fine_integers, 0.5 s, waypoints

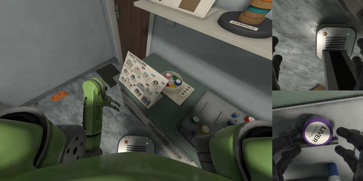R 152 -795 34, 0 0 -100, -64 77 0, 63, tips 18 -40 147, 18 40 147, -18 40 147, -18 -39 147. L 324 211 129, 0 0 -100, 0 -100 0, 126, tips 18 74 147, 18 -74 147, -18 -74 147, -18 74 147. Base. Camera 100 1 731, 53 3 -85, 6 -100 0
15243,-79453,3394,10700,-29526,17,6325,1826,-3965,14661,1842,3960,14670,-1842,3952,14684,-1842,-3923,14702,32430,21139,12923,-31398,0,20,12610,1842,7401,14657,1842,-7407,14654,-1842,-7407,14654,-1842,7408,14653,0,0,0

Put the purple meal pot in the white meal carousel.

15326,-79515,3243,10700,-29529,13,3091,1826,-2363,14669,1842,2285,14678,-1842,2221,14692,-1842,-2154,14708,32418,21111,12935,-31407,1,26,12610,1842,7402,14656,1842,-7410,14652,-1842,-7410,14652,-1842,7410,14653,8,9,2
